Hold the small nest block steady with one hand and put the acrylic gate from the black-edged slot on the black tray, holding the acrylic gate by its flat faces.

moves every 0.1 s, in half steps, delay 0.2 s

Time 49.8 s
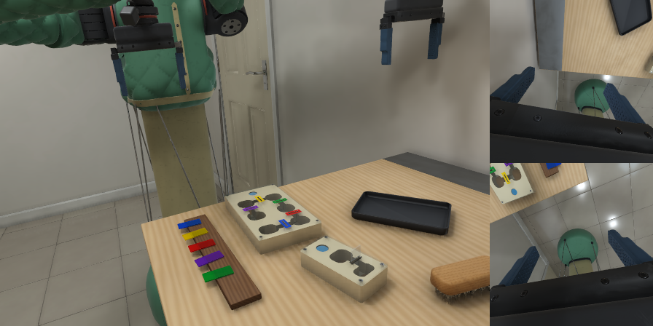C519 R451520427500600500403500474110e325471425 L591519439500600500403500474110e491392474

R502496504 L500496502
hold
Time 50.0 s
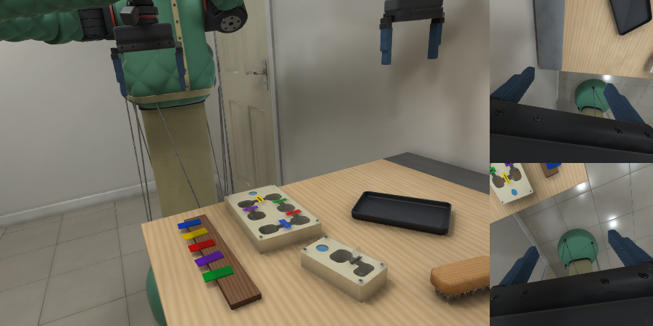C519 R451520427500600500403500474110e325470425 L591518439500600500403500474110e492390473

hold
hold
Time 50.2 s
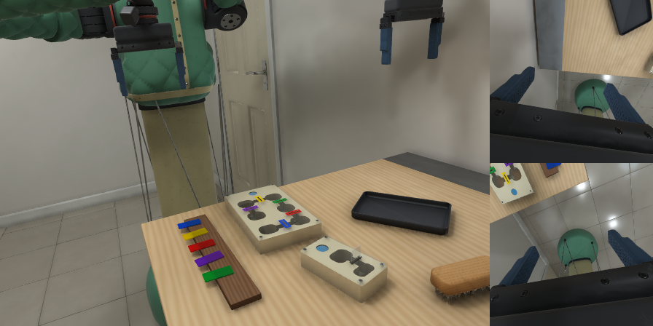C519 R451520427500600500403500474110e325469425 L591518439500600500403500474110e493389472

hold
R508500497496498500500 L497502494500506500500
